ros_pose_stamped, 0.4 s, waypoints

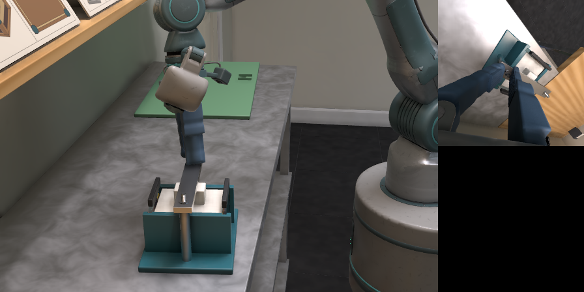R 349 470 130, -18 19 -97, -65 71 26, 14. Base. Camera -118 1296 574, 41 -81 -41, -90 -44 -2
pose: {position: {x: 0.3492, y: 0.4698, z: 0.1299}, orientation: {x: 0.360, y: -0.924, z: -0.121, w: 0.049}}
gripper: {position: 0.0136}
base: {forward: 0.0000, left: 0.0000, turn_left: 0.000}

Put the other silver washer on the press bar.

pose: {position: {x: 0.3492, y: 0.4700, z: 0.1306}, orientation: {x: 0.357, y: -0.926, z: -0.116, w: 0.049}}
gripper: {position: 0.0257}
base: {forward: 0.0001, left: -0.0002, turn_left: 0.000}
